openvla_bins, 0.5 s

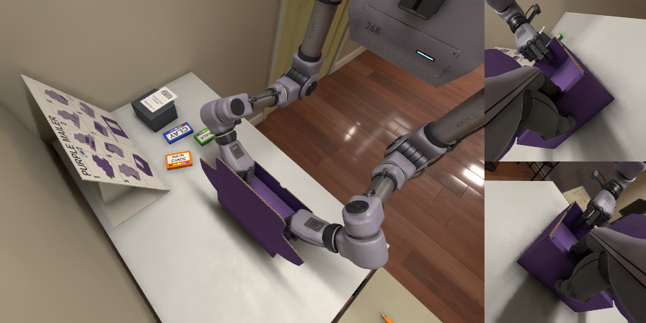R -7 55 789, -10 73 68, 72 52 -45, 7, tips 15 35 124, 21 58 124, 5 57 124, -12 44 57, -28 40 52. L 148 202 708, -28 55 79, 65 71 -27, 3, tips 15 -36 124, 21 -55 125, 5 -55 125, -12 -43 56, -28 -41 51. Base. Camera 746, 4 -52 -85

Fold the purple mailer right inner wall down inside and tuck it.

128 128 128 111 140 114 0 128 128 128 128 128 128 128 128 128 128 128 128 128 128 127 128 128 128 128 128 128 0 128 128 128 128 128 128 128 128 128 128 128 128 128 128 128 128 128 128
